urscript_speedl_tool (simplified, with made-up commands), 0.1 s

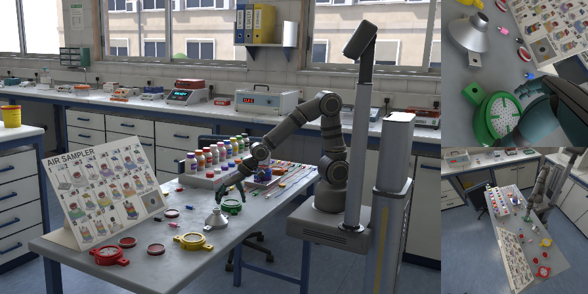R 49 576 1498, 0 100 0, -99 0 -17, 81, tips 12 -10 103, 18 89 104, 3 89 105. Base. Camera 606, 0 24 97, 100 -1 0

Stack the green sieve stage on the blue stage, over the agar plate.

speedl(in_tool([-0.001, 0.000, 0.025, 0.00, 0.00, 0.00]), a=5)
rq_move(0)
set_thumb([0.000, 0.000, 0.000])
set_index([0.000, 0.000, 0.000])
set_middle([0.000, 0.000, 0.000])
set_base([0.000, 0.000, 0.00])
